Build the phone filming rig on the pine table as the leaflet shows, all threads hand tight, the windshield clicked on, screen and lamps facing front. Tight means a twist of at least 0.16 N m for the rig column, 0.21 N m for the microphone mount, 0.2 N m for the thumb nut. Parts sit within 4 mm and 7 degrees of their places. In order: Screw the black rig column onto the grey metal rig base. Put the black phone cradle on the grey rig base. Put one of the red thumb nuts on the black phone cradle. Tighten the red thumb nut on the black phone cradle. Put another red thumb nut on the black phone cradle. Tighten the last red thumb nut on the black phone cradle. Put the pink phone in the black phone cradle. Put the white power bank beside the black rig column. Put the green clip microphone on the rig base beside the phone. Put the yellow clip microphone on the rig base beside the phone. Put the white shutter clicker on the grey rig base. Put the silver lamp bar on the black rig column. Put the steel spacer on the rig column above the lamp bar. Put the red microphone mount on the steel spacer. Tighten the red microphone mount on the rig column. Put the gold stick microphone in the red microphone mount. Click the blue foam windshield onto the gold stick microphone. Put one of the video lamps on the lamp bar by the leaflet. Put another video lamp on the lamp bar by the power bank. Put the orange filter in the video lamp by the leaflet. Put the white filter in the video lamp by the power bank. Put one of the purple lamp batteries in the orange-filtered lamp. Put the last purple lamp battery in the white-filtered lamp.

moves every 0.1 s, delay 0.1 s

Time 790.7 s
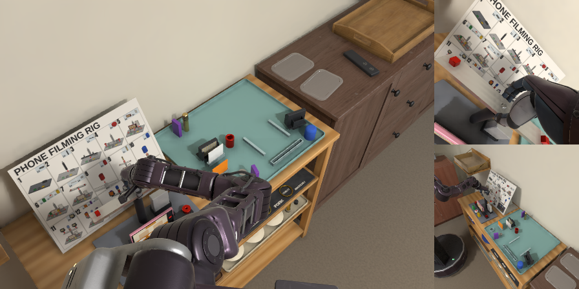C549 R440752424503600502437500578029t513518604i520560605m505560605r491536547l482535543e516697380

R499504499
R500504499
R500505499
R500505499
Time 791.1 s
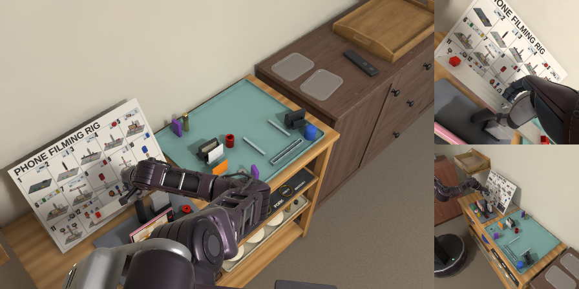C549 R440755424503600502437500578029t513518604i520560605m505560605r491536547l482535543e515698379

hold
R500499499
hold
R499499499
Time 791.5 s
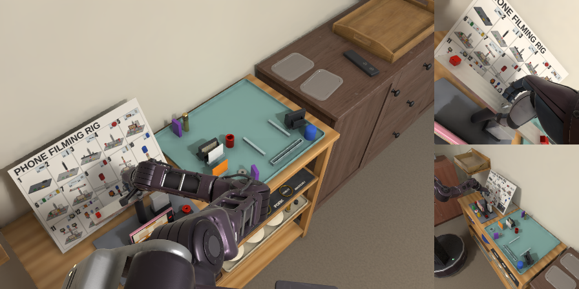C549 R440755424503600502437500578029t513518604i520560605m505560605r491536547l482535543e515699379

hold
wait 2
R499499499500498500500
R499499499500497500500
R500499499500497500500t500518496m500491497
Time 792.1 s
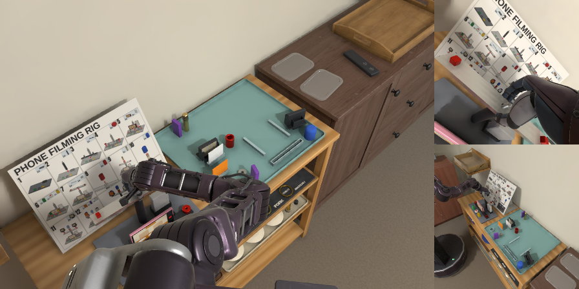C549 R440755424503600502436500577029t513518604i520560605m505560605r491536547l482535543e515698379

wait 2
Rt501514497i499493499m500493498
R500500499t501505499i500498499m500498499
Rt500499500i500501500m500501500
Rt500497500i500503500m500503500
Rt500495500i500505500m500505500
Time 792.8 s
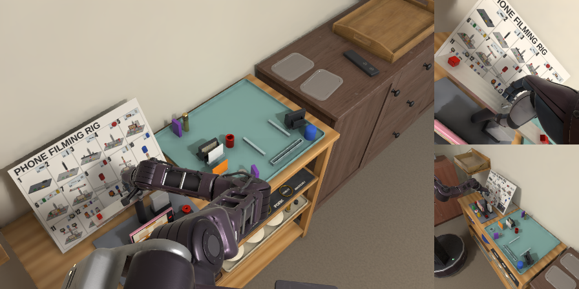C549 R440755424502600502434500576031t512517605i520561605m506561605r491536547l482535543e515698380

Rt500492500i500508500m500508500r500499504l500499503
Rt500494500i500506500m499506500r500499503
Rt500497500r500498505l501498505
Rr500500503l500500503
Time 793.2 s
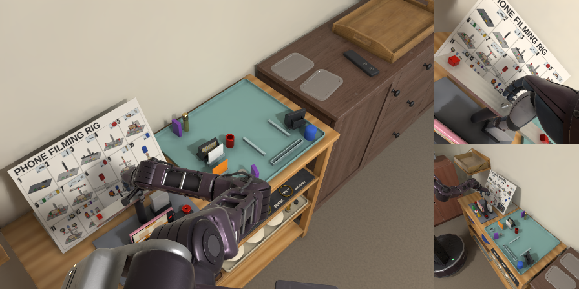C549 R440755424502600502434500576045t512510605i520568605m506568605r491535549l482534545e515698380

Rr500501503
Rr500500502l500500501
Rl500500501
hold
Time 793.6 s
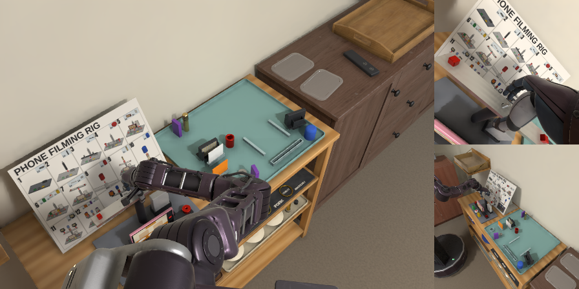C549 R440755424502600502434500576047t512509605i520569605m505569605r492535554l481534549e515698380

Rr500500501l501500501
Rr500500501
hold
Rt500505500i500495500m500495500r500499501l500499501
hold
Rt500505500i500495500m500495500
Rt500504500i500495500m500495500
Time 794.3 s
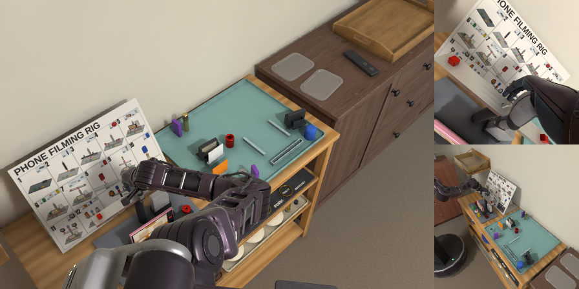C549 R440755424502600502434500576039t512513605i520564605m505565605r492534555l482533550e515698380

Rt500504500i500495500m500495500
Rt500504500i500495500m500495500
Rt500505500i500499500m500499500
Rt501504499i500498499m500498499
Rt501511498i499494499m500495498r500500498l501501498
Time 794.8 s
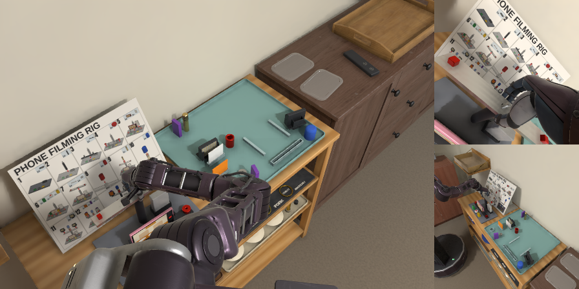C549 R440755424502600502434500576031t512517605i520561605m505561606r492534555l482532550e515698380

Rt502517496i499491498m500491497
Rt501517496i499490498m500491497r500500497
R499499499500501500500t501518495i499490498m500490497l500500498
R499499499500502500500r500500498
Rr500500498l500500498
Rr500500498l500500498
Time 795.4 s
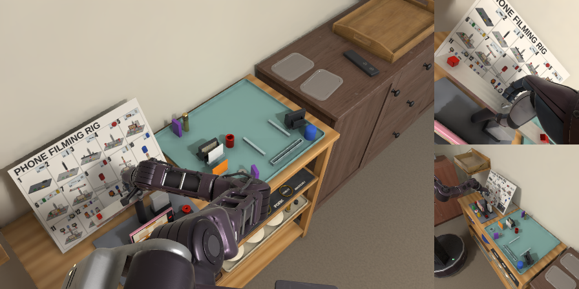C549 R440755424502600502436500577029t512518604i520559605m505560605r492534552l482533547e515698379

hold
Rr500500498l500501498
hold
hold
R499499498r500501498l500501499
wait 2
R499499499
hold
Rt502518495r500501499l500500499
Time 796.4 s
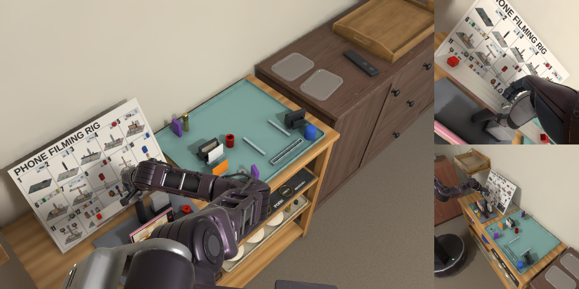C549 R440755424502600502436500577029t512518604i520559605m505560605r492535547l481535543e515698379

Rt502514497i499493498m500493498r500501500
Rt501505499i500498499m500498499l501500500
Rt500499500i500501500m500501500r500499500l500500501
Rt500497500i500503500m500503500r500499500
Rt500495500i500505500m500505500
Rt500492500i500509500m500508500r500499503l501499503
Rt500495500i500506500m500506500l500500503
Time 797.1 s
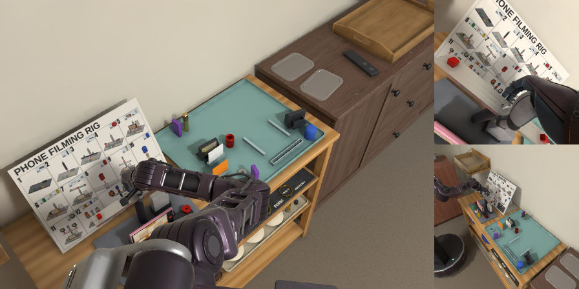C549 R439755424502600502436500577038t512514604i520564605m505564605r492534547l481535544e515698379

Rr500500506l501498504
Rr500500504l500500502
Rr500500503
Rr500500502l500500501
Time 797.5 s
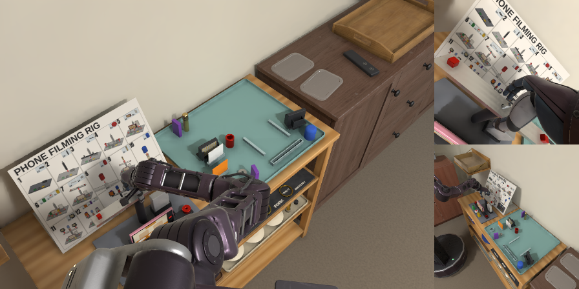C549 R439755424502600502436500577046t512509604i520568605m505569605r492534554l482534548e515698379

hold
Rl501499502
Rr500500501l500500501
R499494499l500500501
R499484499l500499501
R499473499500497500500
R499465499499491501500
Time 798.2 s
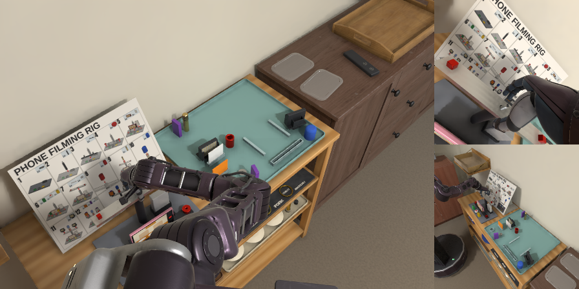C549 R439753424502600502436500577047t512509604i520568605m505569605r492534555l482533550e515697380

R495462496497486501500
R488462494496484501500
R483475491496483501500
R481497491496484501500
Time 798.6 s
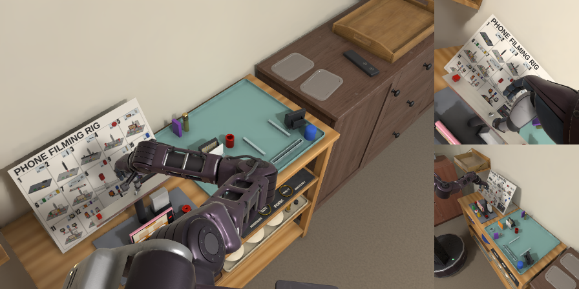C549 R438739423501600499424501566047t512509604i520568605m505569605r492534555l482532550e518688385

R486515493497486501500
R492520496498489501500
R497515498498493501500
R499507499
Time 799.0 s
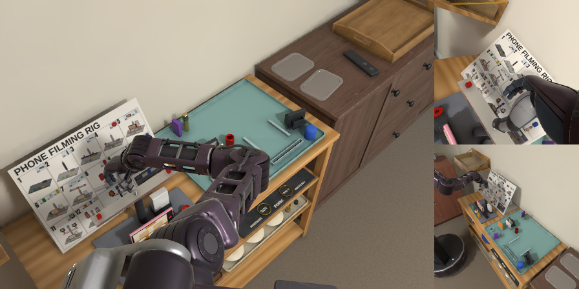C549 R432741420500600495413503549047t512509604i520568605m505569605r492534555l482532550e514684389

R500502499500499500500
hold
hold
hold
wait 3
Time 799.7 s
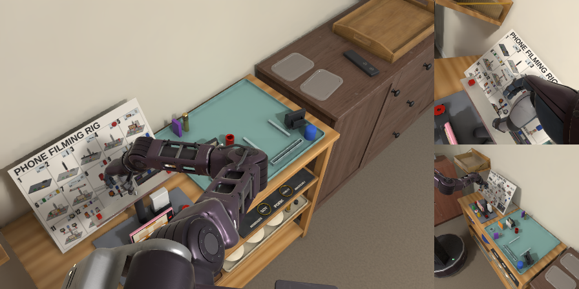C549 R432743420500600494412503547047t512509604i520568605m505569605r492534555l482532550e514685389

R500500498 B499498500
B497494500
B493486500
B488479499
B484471499
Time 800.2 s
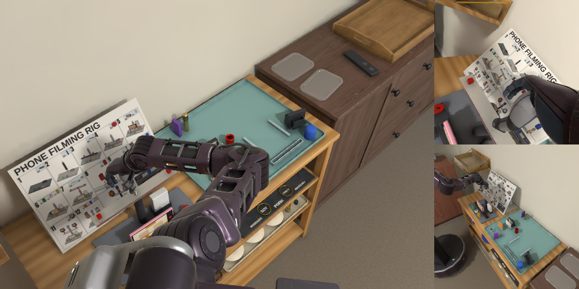C549 R433743422501600495412503547047t512509604i520568605m505569605r492534555l482532550e516685392

B481465499
B478459499
B475454499
B473449499
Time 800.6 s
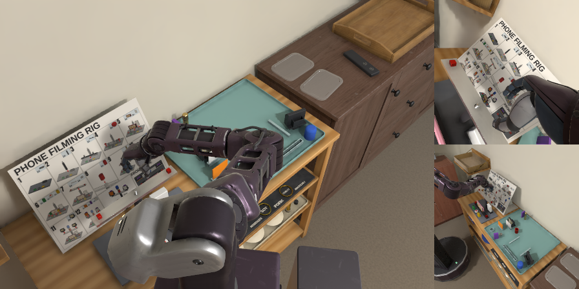C549 R443743436500600494412503547047t512509604i520568605m505569605r492534555l482532550e525685405

B471445499
B470443498
R500500500 B468442498
B468441499
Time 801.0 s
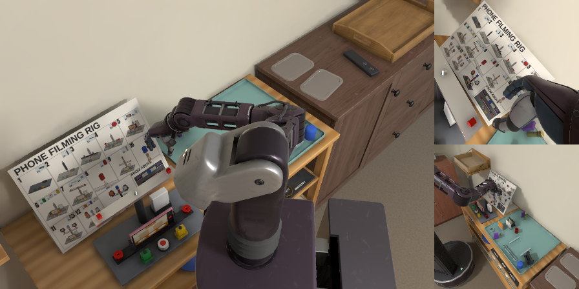C549 R458743457500600494412503547047t512509604i520568605m505569605r492534555l482532550e540685425

B468441499
B469442498
B469443498
B471447499
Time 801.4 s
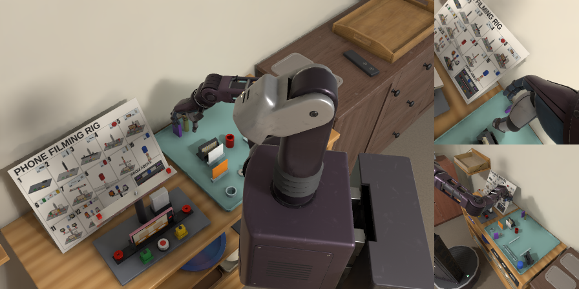C549 R476743480500600494412503548047t512509604i520568605m505569605r492534555l482532550e557685449

B473450499
B476454499
B479460499
B482466499
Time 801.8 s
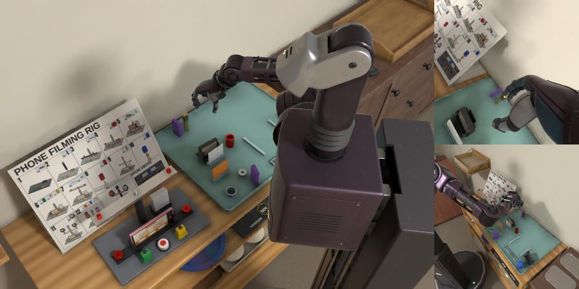C549 R490743500500600494412503548047t512509604i520568605m505569605r492534555l482532550e572685468

B485473499
B489480500
B494488500
hold
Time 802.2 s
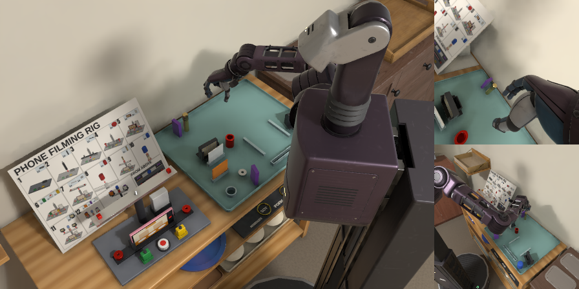C549 R499743512500600494412503548047t512509604i520568605m505569605r492534555l482532550e580685479

hold
hold
hold
hold
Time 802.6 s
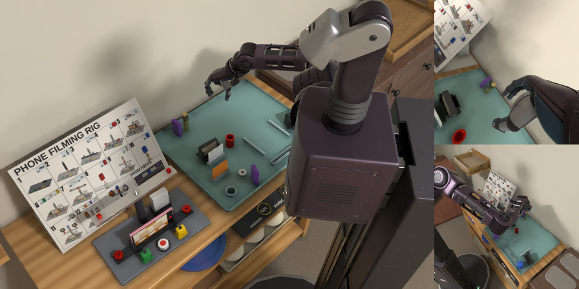C549 R499743512500600494412503548047t512509604i520568605m505569605r492534555l482532550e581685480

hold
Rt500498501i499503501m500496499
Rt500492501i497510501m499485491
Rt500485500i495516500m499473477
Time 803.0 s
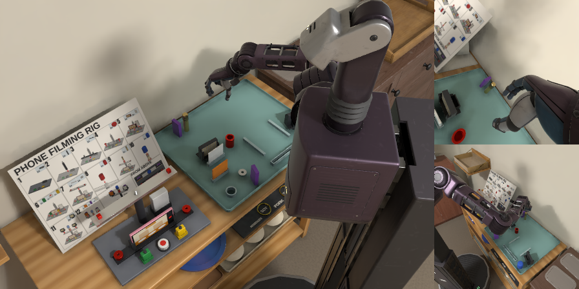C549 R499743513500600494412503548047t512509604i520569605m505569605r492534555l482532550e580685480

Rt501483499i495516498m500474465
Rt501488498i496510497m501484471
hold
Rm500498494
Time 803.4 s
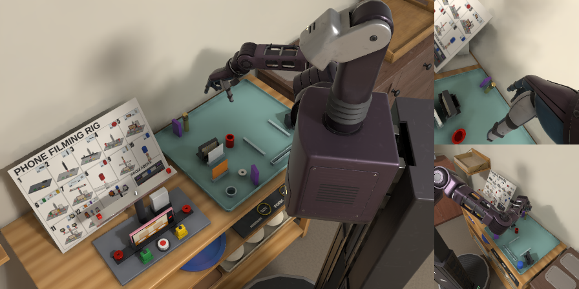C549 R499743513500600494412503548059t513491604i514587605m505538571r492534555l482532550e580685480

Rm500500495
R502500497500499500500t500505501i499495500
R514506490499494500500t500511501i500488500
R529512481498488501500t500515501i500490500
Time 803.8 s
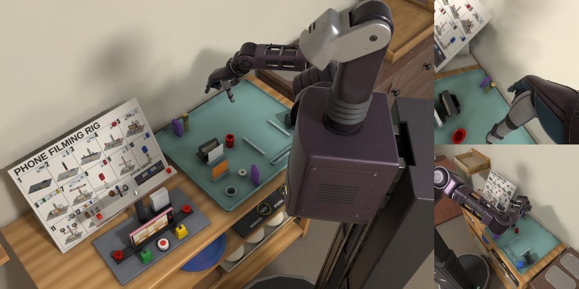C549 R499743512500600494412503548057t513491604i513584605m505537563r492534555l482532550e581685480

R539517472497484501500t500512500i500494499
R542519466496482502500t500511500i500492499e533506475
R538522459495481501500t500501500i500499500e529512472
R530523454495481501500t500506500i500494500m500500499r500500499l500501499e523519468
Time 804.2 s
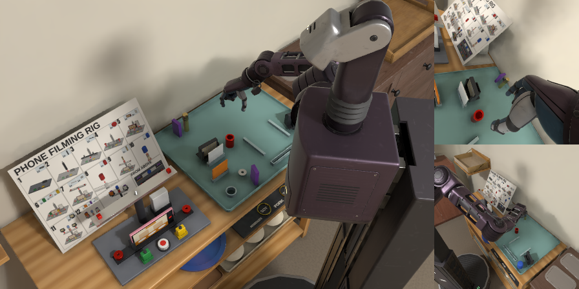C549 R513749503500600491405503530035t513507605i513572606m505537562r492534555l482532550e592684474

R516523449496481501500t500503500i500495500m501500500r499500500l500501500e513518475
R503524446495480502500i500496500
R494529448495480501500t500504500i500498500
R490536455496481501500t500505499i500494499
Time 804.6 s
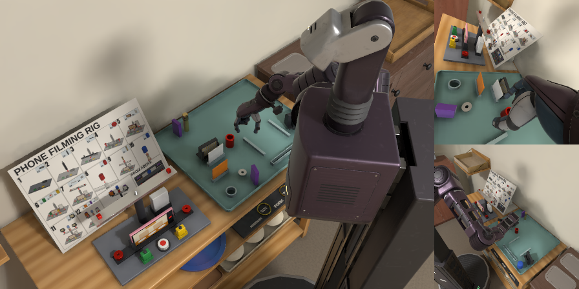C549 R521757486501599486400502507028t513511605i513566606m505537562r492534555l482533550e599691463

R492545469496484501500t500511499i501487498m499500497r500500498l501500498
R495548483497487501500t500502500i500497500m499500500r501500500l501499500
R498541493t500498501i500505501
R498530497500497500500i499508501r500500501
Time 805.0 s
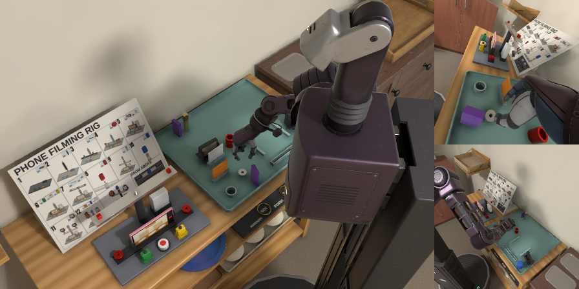C549 R519775470504598480402500481016t513519604i513557604m505537561r491534554l482533549e592700461

R499516498t500497500
hold
hold
hold
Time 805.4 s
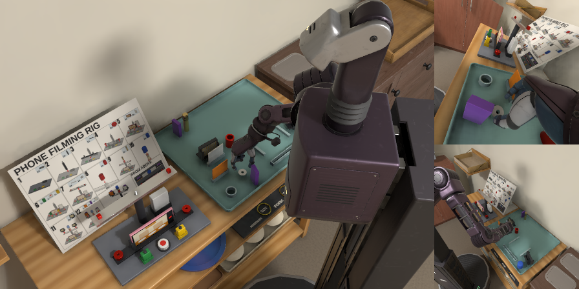C549 R519783469504598480402500478024t513514605i513565605m505537562r492533555l482532550e587705459

hold
hold
R499500500
R499500501
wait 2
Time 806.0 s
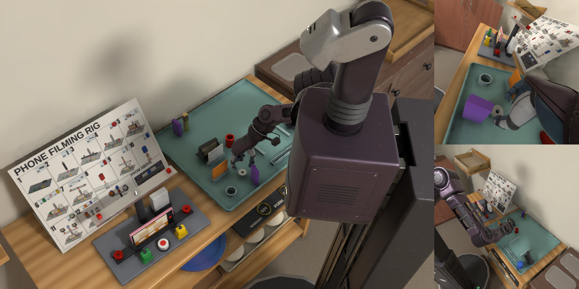C549 R519784470504598480402500479024t513514604i513565605m505537562r492533555l482532550e587705459

hold
R500503499
R500508498499501500500
R500515498
R500519499
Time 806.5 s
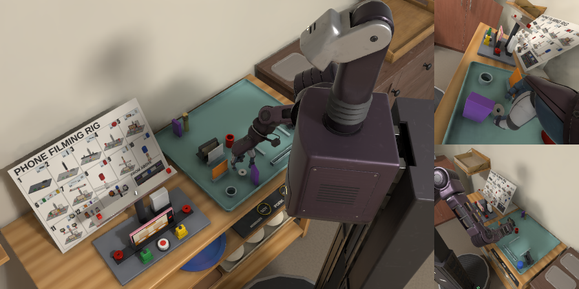C549 R519786470504598479402500479024t513514604i513565605m505537562r492533555l482532550e587706459

R499515499
R499509499
hold
hold
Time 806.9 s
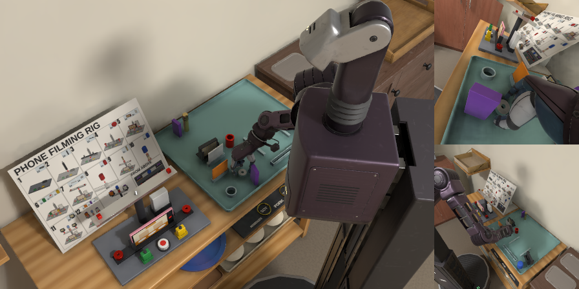C549 R519791470504598479402500479024t513514604i513565605m505537562r492533555l482532550e583709457

hold
Rt500506500i500495500
hold
Rt500506500i500494500
Rt500505500i500494500
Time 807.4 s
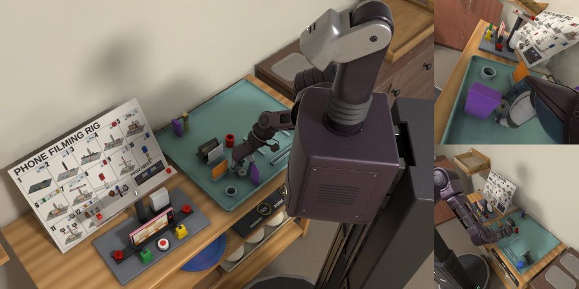C549 R519791470504598479402500479018t513519605i513561606m505537562r492533555l482532550e583709457

Rt500504500i500494500
Rt500504500i500494500
Rt500503499i500495499
Rt501510497i502489496m500500498r500501498l500501499
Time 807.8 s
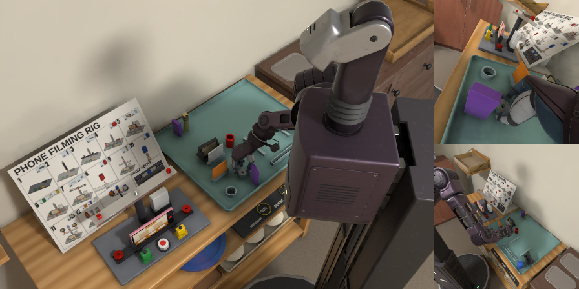C549 R519791470504598479402500479013t513521605i513557606m505537562r492533555l482532550e583709457

Rt501517495i502483494m500500497r500500497l500500498
Rt501518494i502483494
Rt501519495m500500497r500500498l501500498
R499496499r500500498l501500498
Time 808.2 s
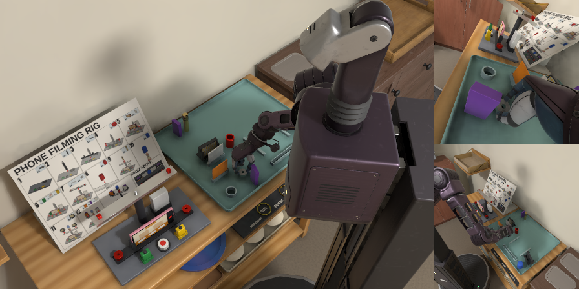C549 R519791470504598479402500479011t513522604i512555605m505537560r492533553l482533548e583709457

R499493499i503483495m500500497r500500498
R500487500r500500498l500500498
R500484499
R499488499t502517495i503482494m500500498r500500498l500500498
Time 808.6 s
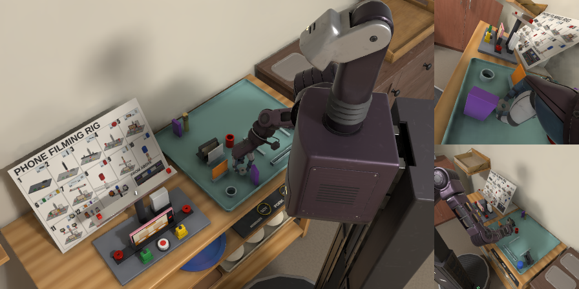C549 R519788470504598479402500479011t513523604i513556605m505537556r492533551l482533546e585708457

hold
R499499499
Rm500500498r500501499l500501499
hold
R498489499500499500500
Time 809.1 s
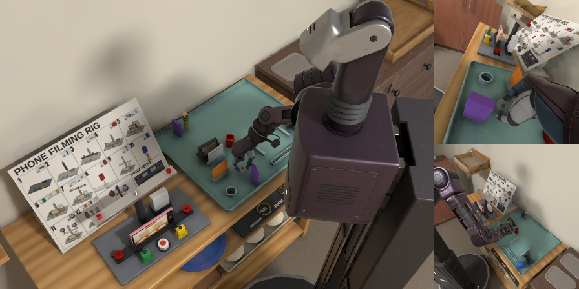C549 R519786470504598479402500480011t513523604i514556606m505537554r492533549l482533544e586706458

R496471499500498500500
R489456498500498500500m500501499r500501499l500501499
R480450496500497500500
R468451494500497500500
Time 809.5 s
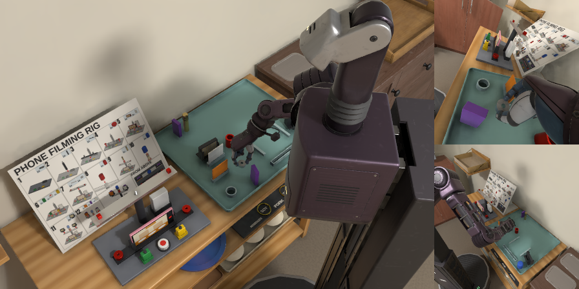C549 R517776470504598479403500478011t513523604i514556606m505537553r492534548l482534544e589701462

R458457493500497500500
R450464492500497500500r499501499
R445472491500497500500
R443476488499497500500
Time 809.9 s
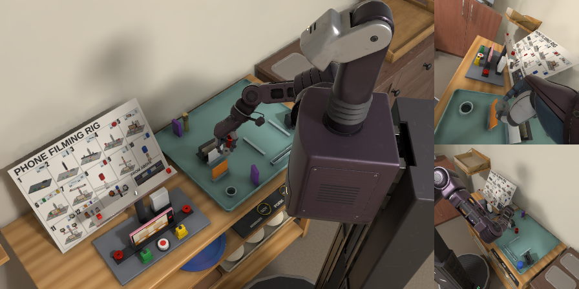C549 R502759467505598480404500474011t513523604i514556606m505538552r492535547l482535543e583696471

R442478485499496500500
R445479481
R447479477500497501500
R449479470500497501500
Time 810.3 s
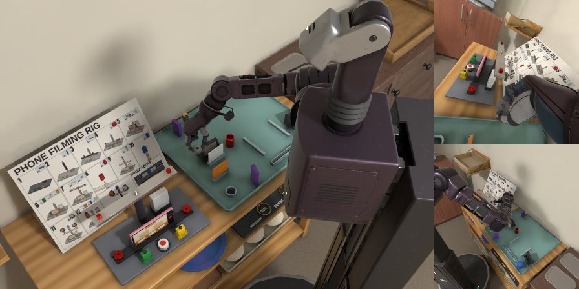C549 R480750462507598480405500469011t513523604i514556606m505538552r491536547l482535543e564699476

R452480466500497501500
R454480461500497501500
R458480458500497501500
R461482456500497501500
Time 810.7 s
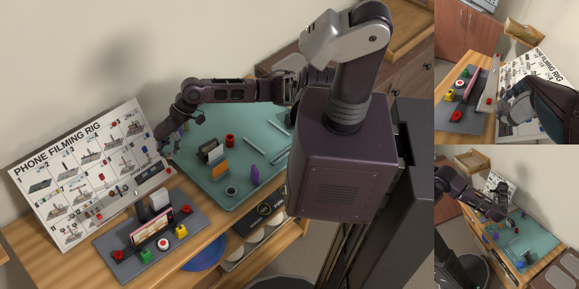C549 R461742449507598480406500465011t513523604i514556606m505538552r491536547l482535543e544704473

R462485454500497500500e454503482
R464495456500497500500e458502480
R469509460500497501500
R478521470500497501500
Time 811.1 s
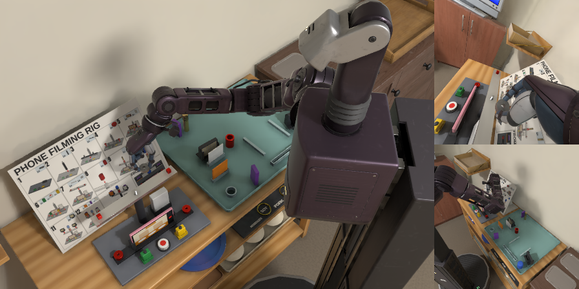C549 R445737432508598481408500461011t513523604i514556606m505538552r491536547l482535543e526706465

R489525484t503517494
R498520496
hold
hold
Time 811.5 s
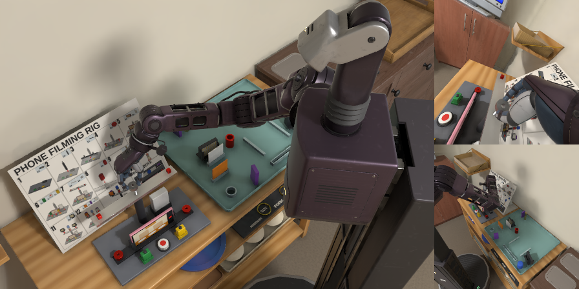C549 R439746424509598481409500459011t514523604i514556606m505538552r491536547l482535543e520708458

R501500499
hold
hold
R500499499
